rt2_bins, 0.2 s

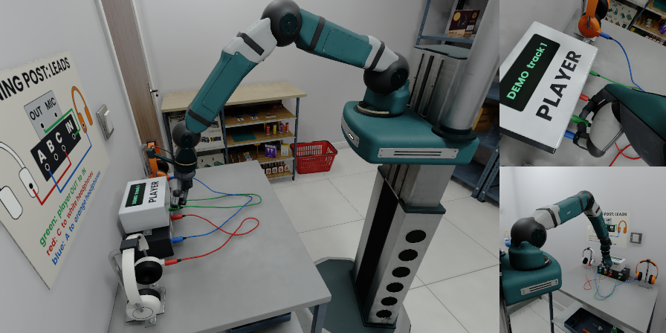R 655 230 99, 14 65 -75, 12 -76 -64, 1, tips 15 33 107, 19 53 109, 6 45 63. Base. Camera 363 788 594, 10 -85 -51, -99 -9 -4

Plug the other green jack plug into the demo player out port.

0 131 129 128 128 131 124 255 128 128 128 128 128 128 128 128 128 128 128 128
